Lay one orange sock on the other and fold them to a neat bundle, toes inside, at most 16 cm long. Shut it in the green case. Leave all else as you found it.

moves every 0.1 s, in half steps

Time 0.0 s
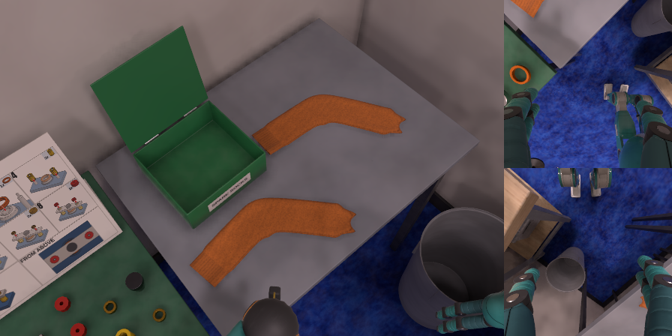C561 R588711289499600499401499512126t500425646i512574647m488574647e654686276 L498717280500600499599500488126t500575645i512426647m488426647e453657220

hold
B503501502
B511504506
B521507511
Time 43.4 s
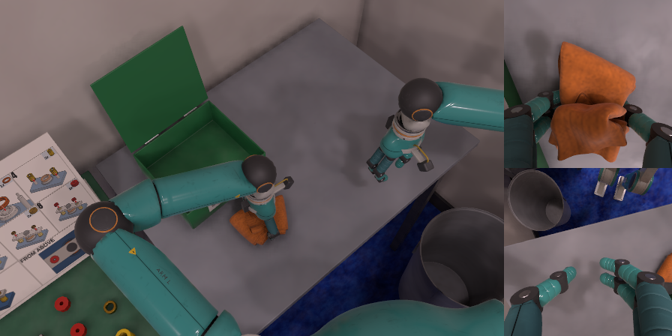C561 R562723374498600499412498453030t500476646i512523647m488523647e635682362 L492758360499600502547502412061t500545645i512467646m488467647e429680324

Lt500495500i500505500m500505500
Lt500495500i500505500m500505500
Lt500495500i500505500m500505500
Lt500495500i500505500m500505500
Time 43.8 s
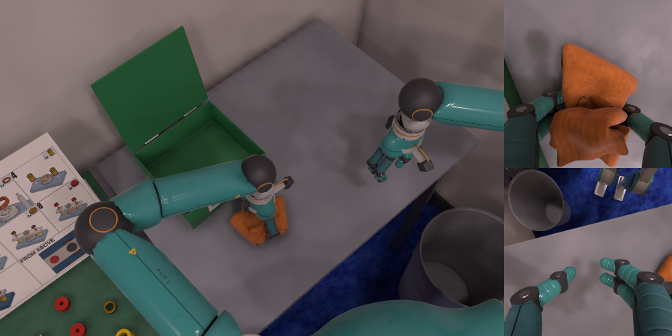C561 R562723374498600499412498453030t500476646i512523647m488523647e635682362 L492758360499600502547502412054t500543645i512473646m488472647e429680324

Lt500495500i500505500m500505500
Lt500495500i500505500m500505500
Lt500495500i500505500m500505500
L498502500t500500501i500505500m500505500
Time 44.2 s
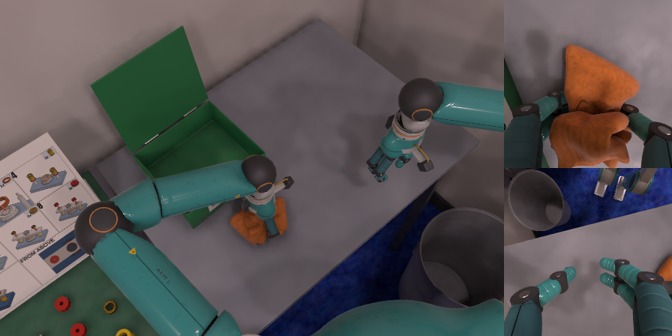C561 R562723374498600499412498453030t500476646i512523647m488523647e635682362 L492758360499600502547502412046t500540645i512478647m488477647e429680324

Lt500501500i500505500m500505500
Li500505500m500505500
Li500505500m500505500
Li500505500m500505500
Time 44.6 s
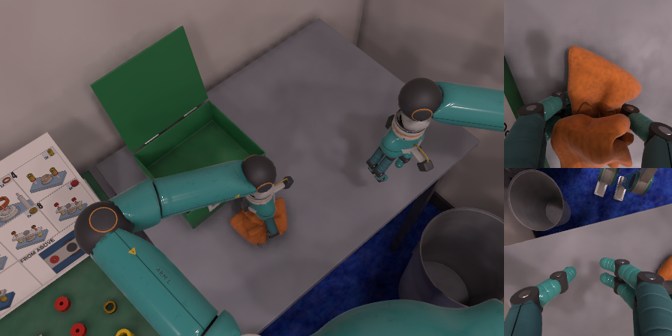C561 R562723374498600499412498453030t500476646i512523647m488523647e635682362 L492758360499600502548503412042t500541645i512483647m488482647e429680324

Li500505500m500505500
Li500505500m500506500
Li500505500m500506500
Li500505500m500506500
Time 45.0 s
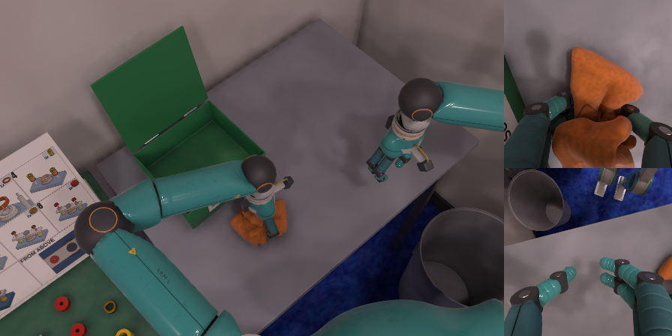C561 R562723374498600499412498453030t500476646i512523647m488523647e635682362 L492758360499600502547503412036t500541645i512488647m488488647e429680324

Li500505500m500506500
Li500505500m500506500
Li500505500m500506500
Li500505500m500506500
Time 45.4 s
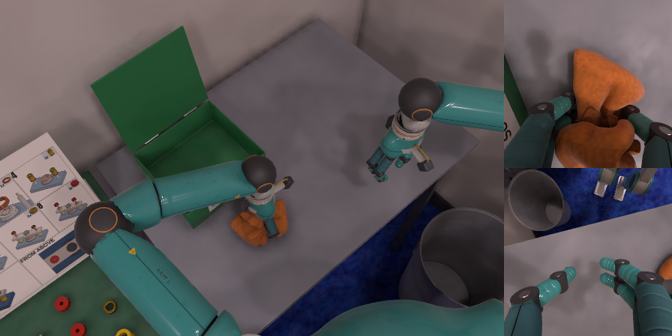C561 R562723374498600499412498453030t500476646i512523647m488523647e635682362 L492758360499600503547503412031t500542645i512494647m488494647e429680324

Li500505500m500506500
Li500505500m500505500
Lt500495500i500502499m500503499
L500500500t500490499i500505497m500505497
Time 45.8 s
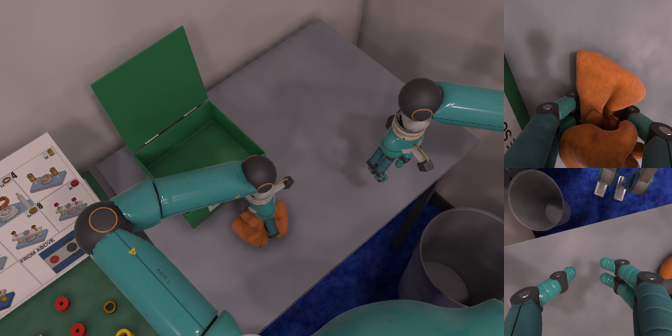C561 R562723374498600499412498453030t500476646i512523647m488523647e635682362 L492758360499600503547503412025t500541645i512498646m488498647e429680324

L500486500t500486498i500507496m500507496
L498468500t500488498m500507496
L498448500t500491499i500506498m500507498
L498434502t500493499i500505499m500506498
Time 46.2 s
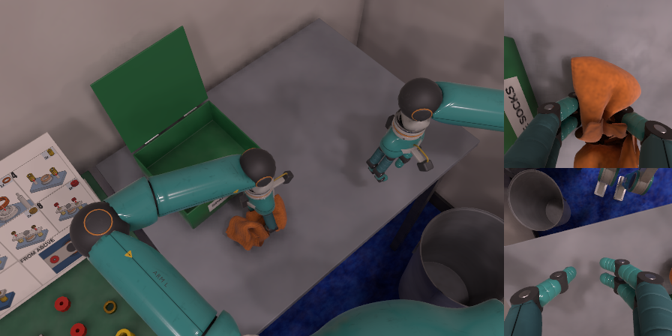C561 R562723374498600499412498453030t500476646i512523647m488523647e635682362 L491750360499600503547503412012t500532644i512503644m488503645e428677323

L497426504t500493499i500505499
L497424504t500492499
L497424504
L495428505e502470488
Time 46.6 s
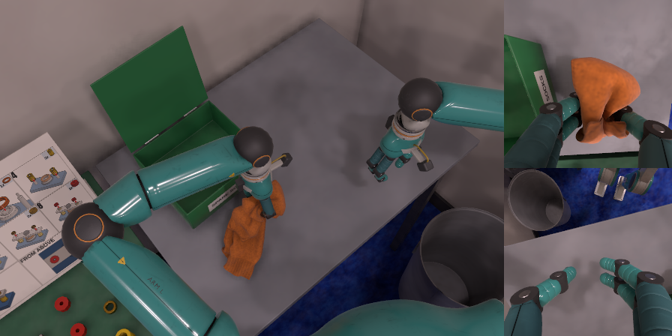C561 R562723374498600499412498453030t500476646i512523647m488523647e635682362 L490733361499600503547503412011t500531645i512504645m488503645e428671320

L496444503t500492498e503474490
L498462502e503482494
L498480502
Lt500492498
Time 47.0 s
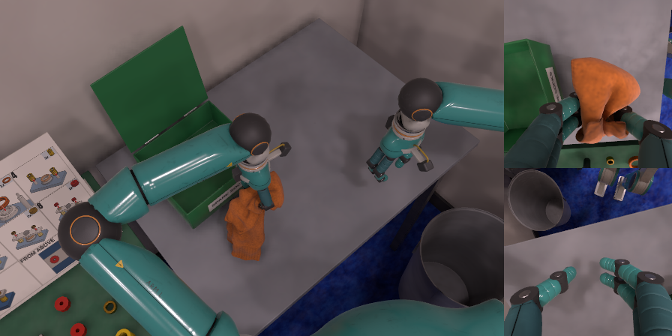C561 R562724374498600499412498453030t500476646i512523647m488523647e635682362 L490726362498600503547503412010t500531645i512504645m488503645e429667318

hold
hold
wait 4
L486500514500498500500
L470500532500494500500
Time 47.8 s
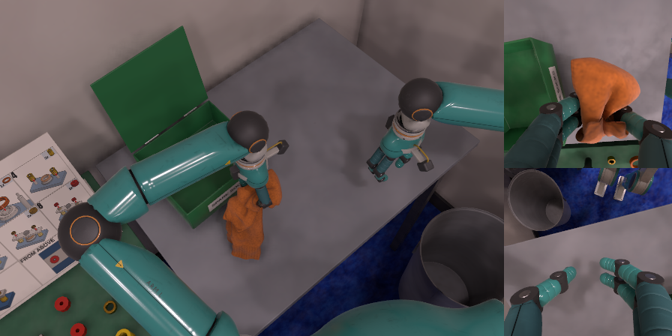C561 R562723374498600499412498453030t500476646i512523647m488523647e635682362 L488726364498600503548503413010t500531645i512504645m488503645e428667318

L450500551500490498500
L438500565500488500500
L429500574500488500500
L427500576500488500500
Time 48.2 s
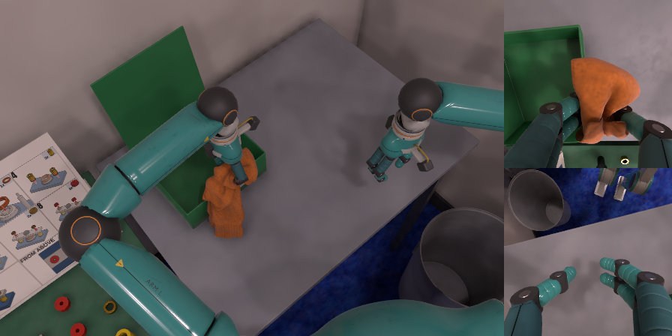C561 R562723374498600499412498453030t500476646i512523647m488523647e635682362 L474726379499600502556502417010t500531645i512504645m488503645e427670319

L427500576500486500500e510506515
L429502574500486502500e517504522
L433510571502488502500
L440528564502488502500
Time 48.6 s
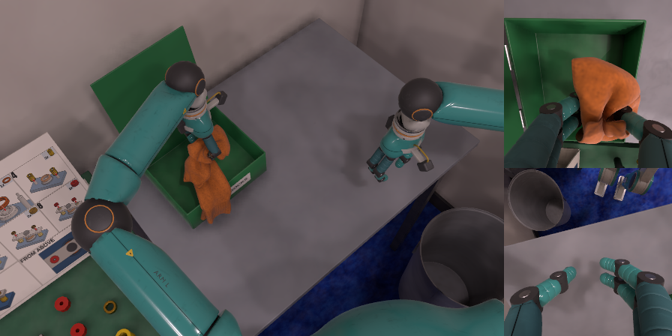C561 R562723374498600499412498453030t500476646i512523647m488523647e635682362 L460727393499600502563502423010t500531645i512504645m488503645e430673323

L458552546
L477570525502496502500
L489576511
L497576504500498500500
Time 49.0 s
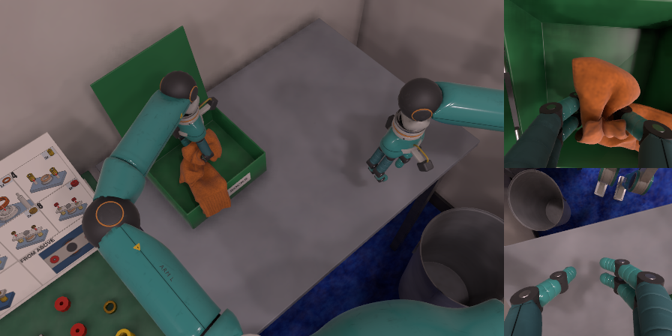C561 R562724374498600499412498453030t500476646i512523647m488523647e635682362 L453741399498600502566503425010t500531645i512504645m488503645e431680327

L500568500
L502556500
L502544500e496514503
L500536500e500508502
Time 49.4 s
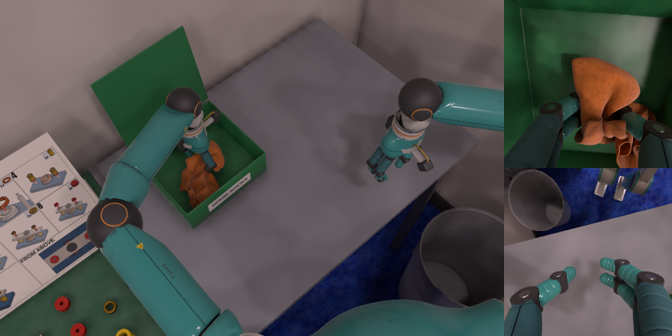C561 R562723374498600499412498453030t500476646i512523647m488523647e635682362 L454755399498600501567502425010t500531645i512504645m488503645e431685328

L500520500
hold
hold
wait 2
L500498500i500503498m500504498
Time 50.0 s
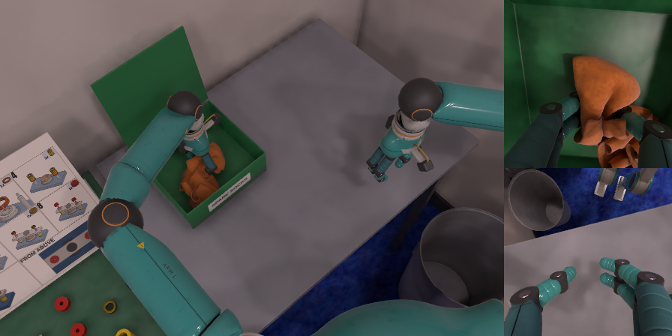C561 R562723374498600499412498453030t500476646i512523647m488523647e635682362 L454756399498600502567502425010t500530645i512504645m488503645e431685328

Lt500501500i500487503m500488503
L500498500t500514501i500467505m500467505
Lt500523501i500447502m500447502
Lt500522500
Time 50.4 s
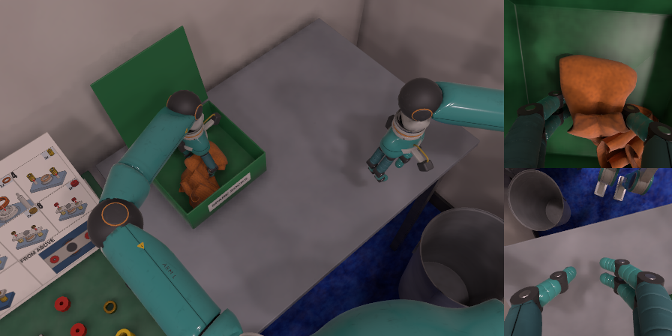C561 R562723374498600499412498453030t500476646i512523647m488523647e635682362 L454756399498600502567502426062t500546646i512467650m488467650e431685328

Lt500513500i500471497m500471497
hold
L500498500
hold
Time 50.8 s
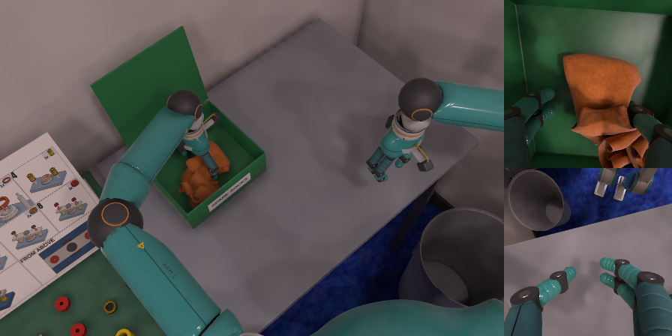C561 R562723374498600499412498453030t500476646i512523647m488523647e635682362 L454756399498600502567502426090t500554646i512448647m488448647e431685328

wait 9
L500498500
hold
hold
hold
hold
L500498500
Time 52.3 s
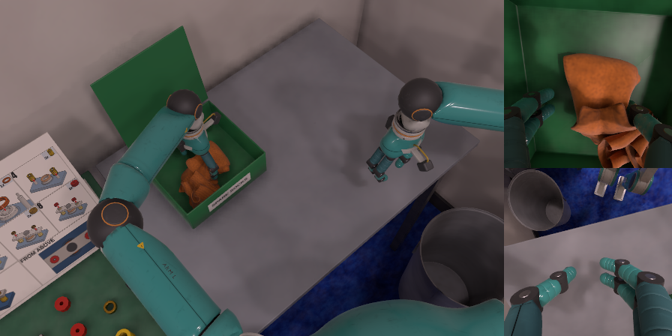C561 R562723374498600499412498453030t500476646i512523647m488523647e635682362 L454755399498600502567502426090t500554646i512447647m488447647e431685328

L500486500
L500472500
L500458500
L500448498
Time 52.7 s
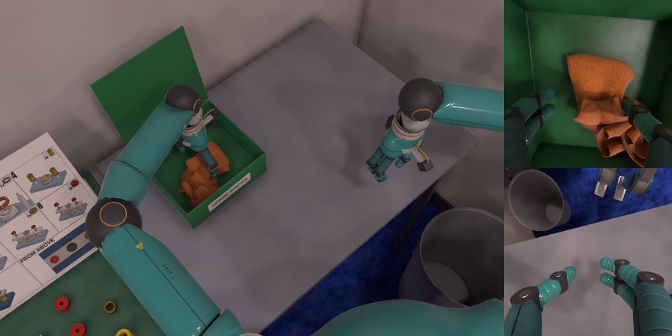C561 R562723374498600499412498453030t500476646i512523647m488523647e635682362 L454750399498600502567502426090t500554646i512447647m488447647e431683328

L502436500
L502428500
L500426500
L500430500
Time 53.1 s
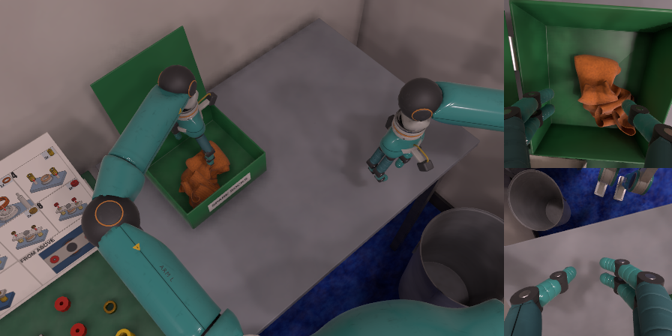C561 R562723374498600499412498453030t500476646i512523647m488523647e635682362 L454735399498600502567503426090t500554646i512447647m488447647e432677327

L500446500
L500464500
L500482500
hold
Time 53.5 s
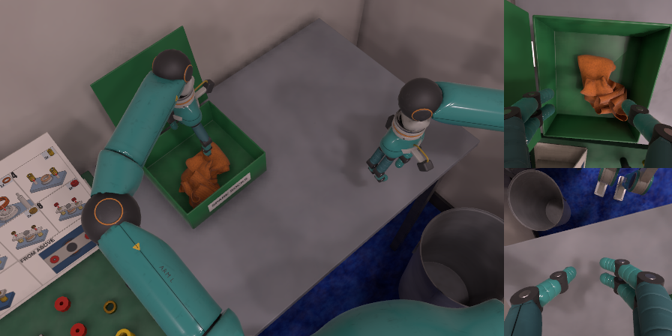C561 R562723374498600499412498453030t500476646i512523647m488523647e635682362 L454726399498600502567503426090t500554646i512447647m488447647e433674327

hold
L508516499500494500500
L514532498500488500500e498506498
L518548498500484500500e498510502
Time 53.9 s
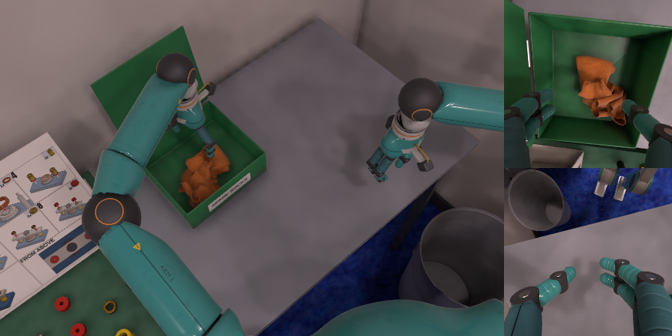C561 R562724374498600499412498453030t500476646i512523647m488523647e635682362 L455729399498600502570503429090t500554646i512447647m488447647e433675327

L520556497500482500500e499514504
L516562498500484500500
L510562499
L504560499502496500500
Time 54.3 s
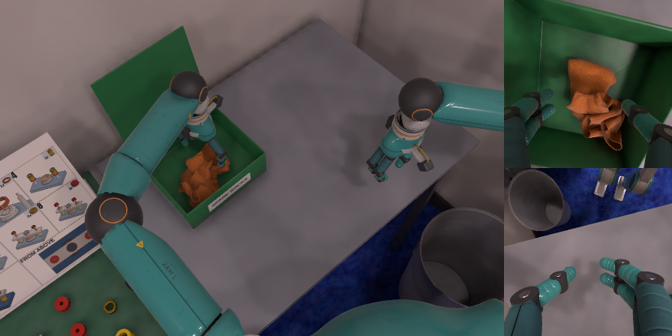C561 R562723374498600499412498453030t500476646i512523647m488523647e635682362 L458741399498600501577502436090t500554646i512447647m488447647e433679328

L500556500
L498548500500500500500
L500542500
L500536502
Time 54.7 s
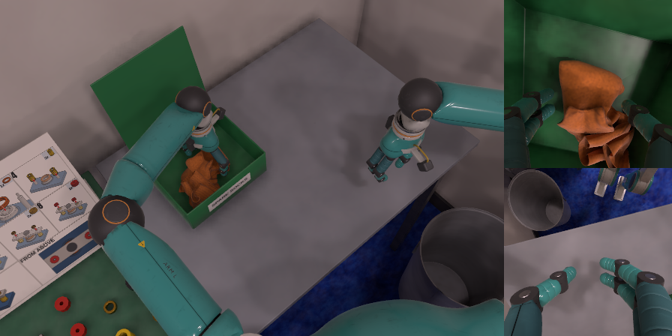C561 R562723374498600499412498453030t500476646i512523647m488523647e635682362 L459753399498600501578503437090t500554646i512447647m488447647e432684329

L500528500
L500516500
L500506500
hold
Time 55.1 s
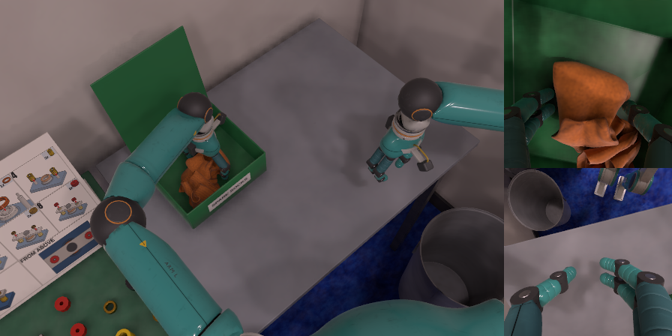C561 R562723374498600499412498453030t500476646i512523647m488523647e635682362 L459757399498600502577503437090t500554646i512447647m488447647e432686329

hold
Lt500494500i500504500m500505500
hold
Li500505500
Li500505500m500505500
Li500505500m500505500
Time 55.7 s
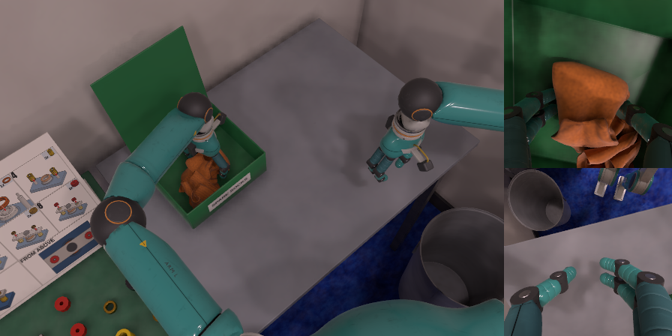C561 R562723374498600499412498453030t500476646i512523647m488523647e635682362 L459757399498600502577503437079t500549646i512452647m488452647e432686329

Lt500499500i500505500m500505500
Lt500497500i500505500m500505500
Li500505500m500505500
Lt500496500i500505500m500505500
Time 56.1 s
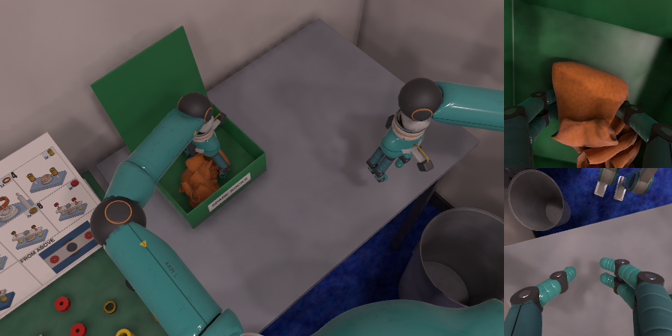C561 R562723374498600499412498453030t500476646i512523647m488523647e635682362 L459757399498600502577503437072t500547646i512458647m488458647e432686329

Lt500497500i500505500m500505500
Lt500497500i500505500m500505500
Lt500496500i500505500m500505500
Lt500495500i500505500m500505500
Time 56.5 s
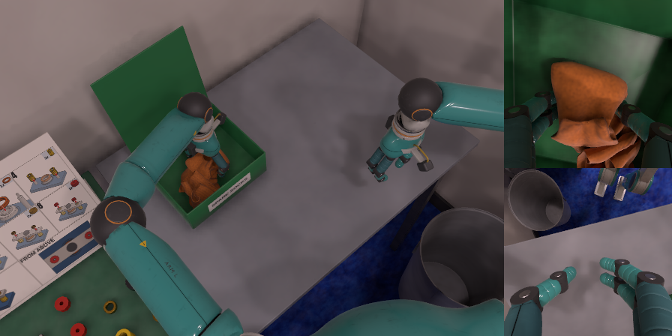C561 R562723374498600499412498453030t500476646i512523647m488523647e635682362 L459757399498600502577503437063t500543646i512463647m488464647e432686329

Lt500495500i500505500m500505500
Lt500495500i500505500m500505500
Lt500495500i500505500m500505500
Lt500495500i500505500m500505500
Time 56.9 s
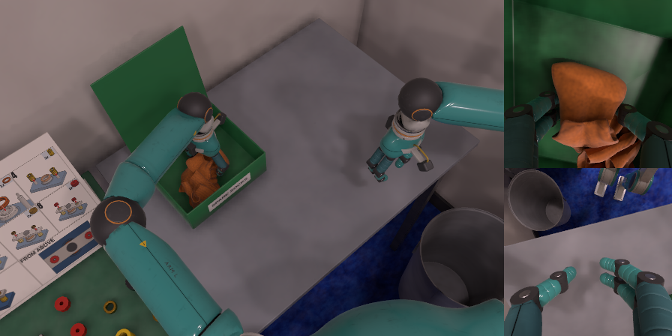C561 R562723374498600499412498453030t500476646i512523647m488523647e635682362 L459757399498600502577503437051t500537646i512469647m488469647e432686329

Lt500495500i500505500m500505500
Lt500495500i500505500m500505500
Lt500494500i500506500m500505500
Lt500494500i500505500m500505500
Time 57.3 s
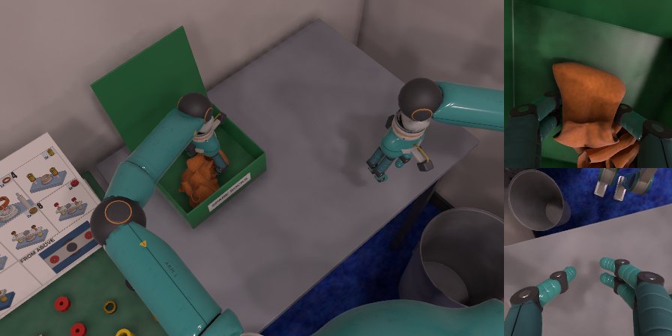C561 R562723374498600499412498453030t500476646i512523647m488523647e635682362 L459757399498600502577503437042t500532646i512474647m488474647e432686329

Lt500494500i500506500m500505500
Lt500494500i500506500m500506500
Lt500494500i500506500m500506500
Lt500494500i500506500m500506500
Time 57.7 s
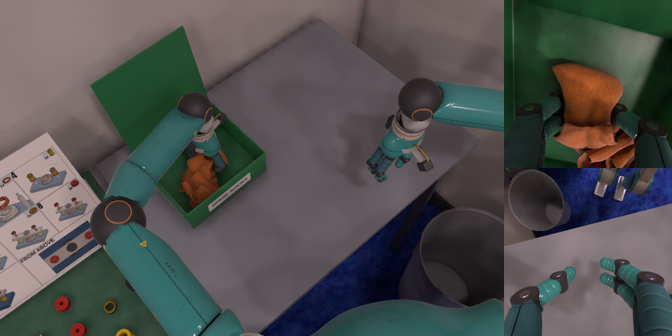C561 R562723374498600499412498453030t500476646i512523647m488523647e635682362 L459757399498600502577503437027t500525646i512481647m488481647e432686329

Lt500494500i500506500m500506500
L500498500t500494500i500506500m500506500
Lt500494500i500506500m500506500
Lt500493499i500506499m500506499
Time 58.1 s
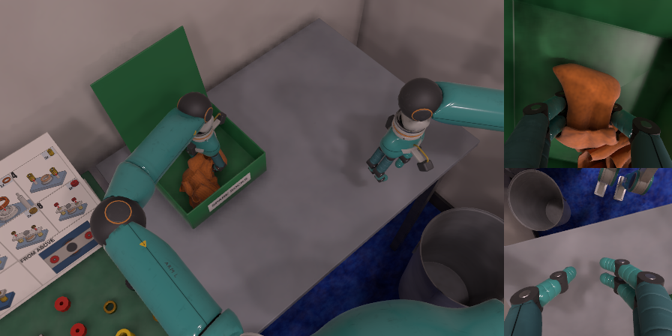C561 R562723374498600499412498453030t500476646i512523647m488523647e635682362 L459757399498600502577503437015t500519646i512487647m488487647e432686329

Lt500493499i500507499m500507499
Lt500493499i500507499m500507499
Lt500498499
Li500507499m500507499
Li500508499m500503499
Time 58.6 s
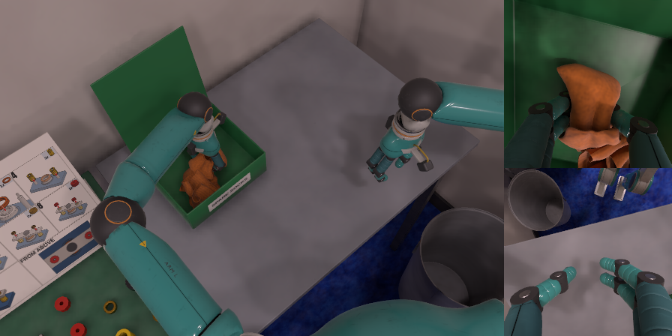C561 R562723374498600499412498453030t500476646i512523647m488523647e635682362 L459757399498600502577503437010t500518647i512491648m488491648e432685329

Li500508499
Lt500497499i500508499
Lt500492497i500506497m500506498
Lt500488495i500508495m500510496
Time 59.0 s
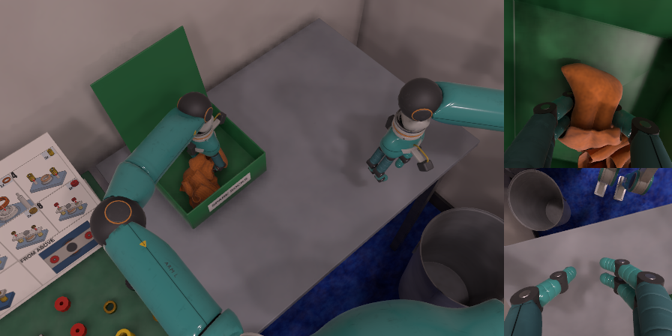C561 R562723374498600499412498453030t500476646i512523647m488523647e635682362 L459757399498600502577503437009t500519647i512494648m488492647e432685329

L500492500t500484494i500511494m500512495
L500476500
L500456500t500486495
L500442498
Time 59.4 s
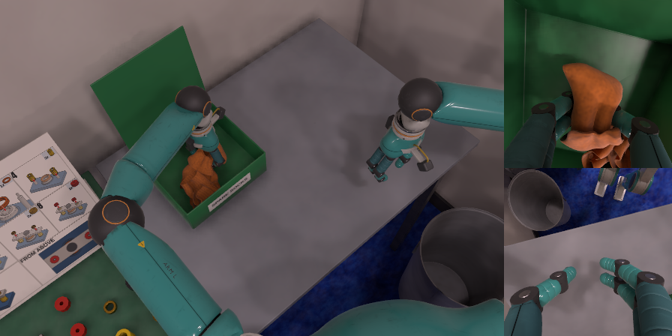C561 R562723374498600499412498453030t500476646i512523647m488523647e635682362 L459750399498600502577503437007t500518646i512494647m488493647e432683329

L500432498
L500428500e505466493
L500426500e510462497
L502426500
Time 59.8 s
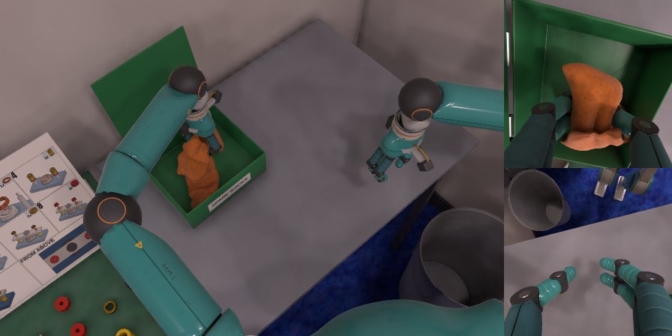C561 R562724374498600499412498453030t500476646i512523647m488523647e635681362 L459734399498600502577503437007t500518646i512494647m488493647e433676327

L504426499
L504424499
L508422497
L511420494
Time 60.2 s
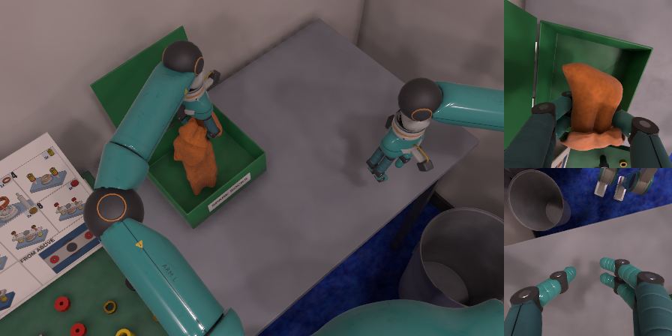C561 R562723374498600499412498453030t500476646i512523647m488523647e635682362 L460717398498600502577503437007t500518646i512494647m488493647e436670327

L513420494
L515420492
L515422492
L515422494500500498500
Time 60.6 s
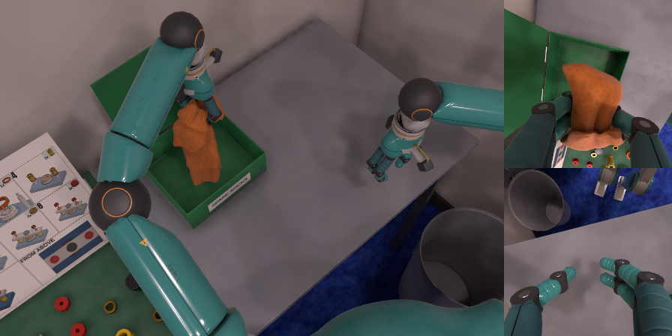C561 R562723374498600499412498453030t500476646i512523647m488523647e635682362 L463700397498600502577503437007t500518646i512494647m488493647e440663328

L513432494
L511448494
L508468497e518480500
hold
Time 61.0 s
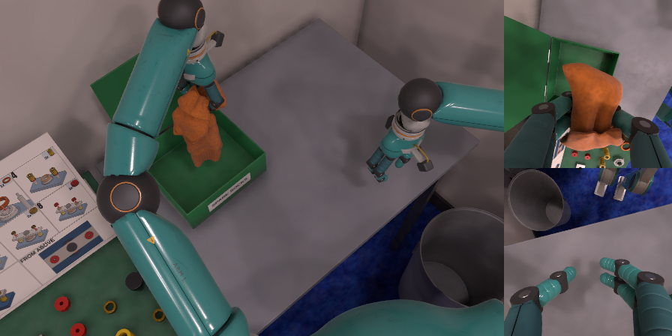C561 R562724374498600499412498452030t500476646i512523647m488523647e635682362 L465690396498600502577502437007t500518646i512494647m488493647e445658328

hold
hold
hold
hold
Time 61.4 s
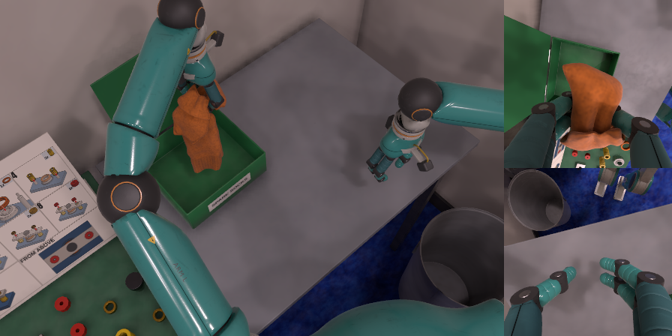C561 R562723374498600499412498453030t500476646i512523647m488523647e635682362 L465690396498600502577502437007t500518646i512494647m488493647e445658328

hold
hold
hold
hold
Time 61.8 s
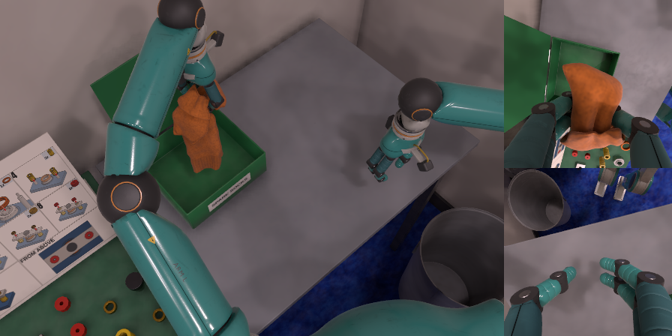C561 R562723374498600499412498453030t500476646i512523647m488523647e635682362 L465690396498600502577502437007t500518646i512494647m488493647e445658328

hold
hold
hold
hold
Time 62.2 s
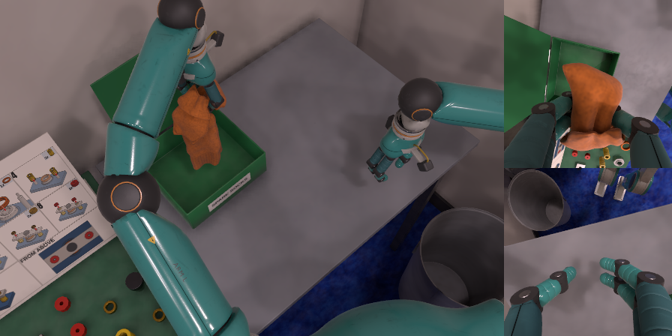C561 R562723374498600499412498453030t500476646i512523647m488523647e635682362 L465690396498600502577502437007t500518646i512494647m488493647e445658328

hold
hold
hold
hold
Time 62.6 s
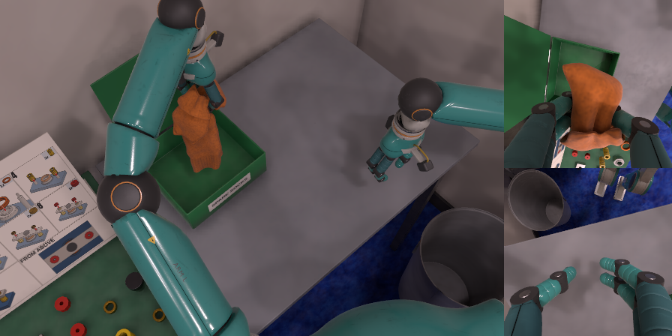C561 R562723374498600499412498453030t500476646i512523647m488523647e635682362 L465690396498600502577502437007t500518646i512494647m488493647e445658328

hold
hold
hold
L504494483500502500500
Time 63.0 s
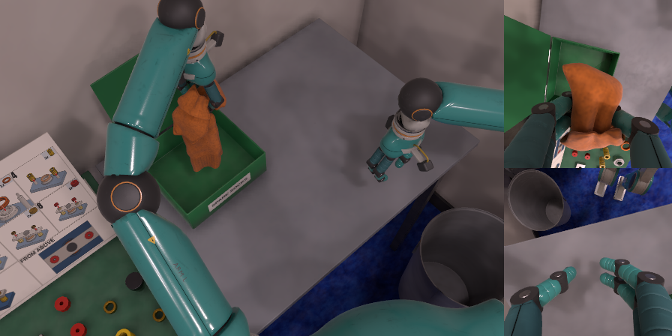C561 R562724374498600499412498453030t500476646i512523647m488523647e635682362 L465690396498600502577502437007t500518646i512494647m488493647e445658328

L509490462500506500500
L515484442500508500500
L517482427500510500500
L516482421500512500500
